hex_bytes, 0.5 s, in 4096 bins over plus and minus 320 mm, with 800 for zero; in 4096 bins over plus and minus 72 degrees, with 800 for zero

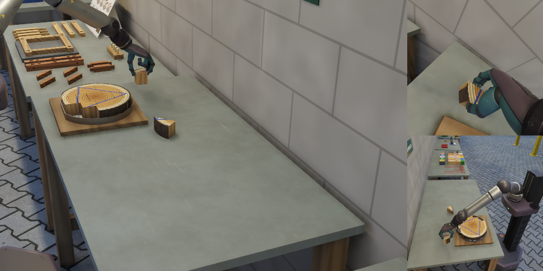R -255 794 2243, 2 100 0, 95 -2 32, 41, tips 15 18 124, 24 74 125, 7 74 125, -10 41 57, -21 41 52. Base. Camera 892, 0 44 90, 100 -1 0

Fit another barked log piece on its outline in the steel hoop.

6715B179D7FC815513B988008008008008008008008008007FE8087FC800800800800800800
